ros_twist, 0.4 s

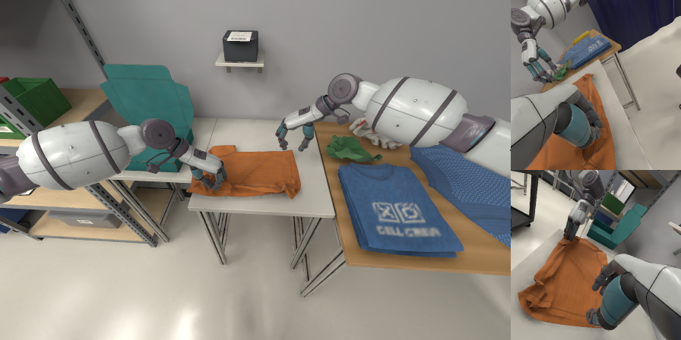R 761 -142 114, 1 0 -100, 25 97 1, 40, tips 21 28 153, 30 88 155, 5 89 154. L 631 155 42, 1 0 -100, -8 100 0, 0, tips 20 -53 151, 31 -67 154, 6 -67 153. Base. Head 0 48. Camera 217 0 584, 67 0 -74, 0 -100 0

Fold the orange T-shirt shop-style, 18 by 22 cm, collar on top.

right_twist: {linear: {x: 0.000, y: 0.000, z: 0.000}, angular: {x: 0.00, y: 0.00, z: 0.00}}
right_gripper: {position: 0.040}
right_thumb: {thumb_x: 0.000, thumb_y: 0.000, thumb_z: 0.000}
right_index: {index_x: 0.000, index_y: 0.000, index_z: 0.000}
right_middle: {middle_x: 0.000, middle_y: 0.000, middle_z: 0.000}
left_twist: {linear: {x: 0.005, y: -0.001, z: -0.009}, angular: {x: 0.00, y: 0.00, z: 0.00}}
left_gripper: {position: 0.000}
left_thumb: {thumb_x: 0.000, thumb_y: 0.000, thumb_z: 0.000}
left_index: {index_x: 0.000, index_y: 0.000, index_z: 0.000}
left_middle: {middle_x: 0.000, middle_y: 0.000, middle_z: 0.000}
cmd_vel: {linear: {x: 0.000, y: 0.000}, angular: {z: 0.000}}
head: {pan: 0.00, tilt: 0.00}
